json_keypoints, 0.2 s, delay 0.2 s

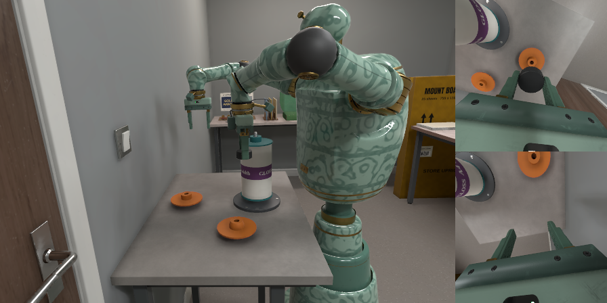R 494 -312 289, 0 1 -100, 98 -21 0, 66. L 394 96 269, -1 0 -100, 12 99 0, 47. Base. Camera 580 888 504, -16 -95 -27, -98 18 -4
{"right": {"points": [493.9, -312.2, 409.2, 452.0, -302.7, 289.3, 535.7, -320.5, 289.1]}, "left": {"points": [395.1, 95.6, 389.4, 397.9, 129.4, 269.5, 389.9, 62.9, 269.3]}, "base": [0.0, 0.0, 0.000]}

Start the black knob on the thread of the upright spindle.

{"right": {"points": [493.8, -312.4, 409.3, 451.8, -302.7, 289.4, 535.6, -320.6, 289.2]}, "left": {"points": [395.8, 18.0, 439.8, 387.5, 47.6, 319.8, 403.7, -11.4, 319.7]}}
